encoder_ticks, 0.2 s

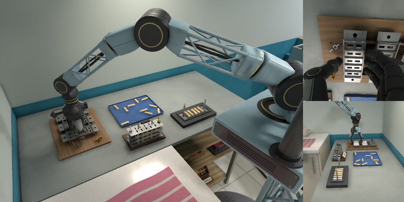R joints -44 67 -4 62 4 52 46, 696 578 870, 0 -1 -100, 100 -10 0, 64, tips 0 -45 176, 30 43 178, 0 43 178, -30 43 178. Torso joints 608. Base. Camera -162 745 1590, 67 -49 -56, -58 -82 1
1545,2811,2007,2753,2090,2635,2574,64,0,-45,176,30,43,178,0,43,178,-30,43,178,608,0,0,2048

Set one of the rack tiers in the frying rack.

1545,2811,2007,2753,2090,2635,2574,57,0,-41,176,30,38,178,0,38,178,-30,39,178,608,0,0,2048
